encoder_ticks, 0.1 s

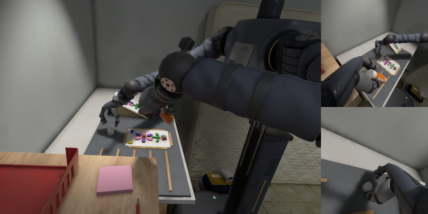R joints 45 32 -64 89 17 -81 82, 593 -193 71, 0 1 -100, 88 -48 -1, 50, tips 15 15 124, 23 79 125, 6 79 125, -10 40 66, -21 39 60. L joints 70 70 -73 118 114 -55 18, 406 158 305, -48 -46 -75, -80 58 16, 22, tips 16 -30 124, 23 -67 125, 7 -67 125, -10 -43 56, -22 -42 51. Torso joints 750. Base. Camera 509 637 531, -17 -90 -40, -98 15 9
2555,2407,1323,3063,2237,1125,2978,50,15,15,124,23,79,125,6,79,125,-10,40,66,-21,39,60,2845,2849,1218,3391,3348,1419,2255,22,16,-30,124,23,-67,125,7,-67,125,-10,-43,56,-22,-42,51,750,0,0,2048

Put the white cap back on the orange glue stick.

2550,2404,1319,3057,2226,1132,2982,50,14,14,124,23,80,125,6,78,125,-10,40,67,-21,39,60,2846,2847,1219,3385,3353,1421,2285,7,19,-56,114,21,-53,122,6,-55,120,-10,-43,55,-21,-42,51,750,0,0,2048
